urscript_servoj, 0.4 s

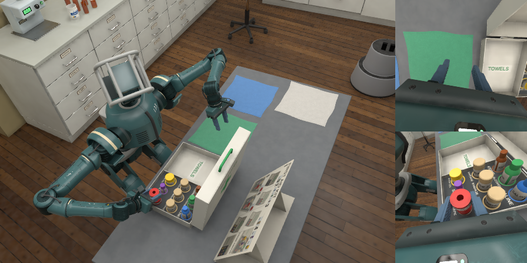R joints 78 94 -83 124 -37 63 -76, 317 -234 94, -1 84 -55, 100 1 0, 43. L joints 121 59 -95 125 -78 91 59, 391 216 165, 26 -3 -96, -11 -99 0, 53. Torso joints 252. Base. Camera 991 -715 1343, -42 52 -74, 82 56 -8
servoj([1.3672, 1.6377, -1.4431, 2.1586, -0.6509, 1.1056, -1.3303]) # right
rq_move(156) # right
servoj([2.1039, 1.0366, -1.6660, 2.1759, -1.3699, 1.5798, 1.0287]) # left
rq_move(132) # left
set_torso([0.252])
set_base([0.000, 0.000, 0.0000])

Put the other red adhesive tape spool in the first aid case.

servoj([1.3354, 1.6328, -1.4692, 2.1547, -0.6620, 1.0741, -1.3725]) # right
rq_move(179) # right
set_base([0.000, 0.000, -0.0002])
